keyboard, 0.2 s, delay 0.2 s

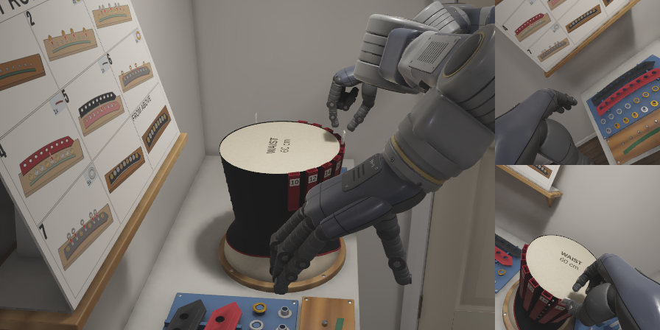R 164 443 1008, -25 96 -13, -96 -22 16, 6, tips 15 32 124, 16 62 126, 6 44 74, -10 41 66, -21 39 60. L 79 366 461, 0 100 0, 99 0 -14, 96, tips 15 12 123, 21 -106 124, 4 -106 125, -13 -107 122, -28 -104 102. Base. Camera 728, -2 46 89, 100 5 0

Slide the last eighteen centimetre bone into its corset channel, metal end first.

R> a25 f7 w44 k2 e1 l1
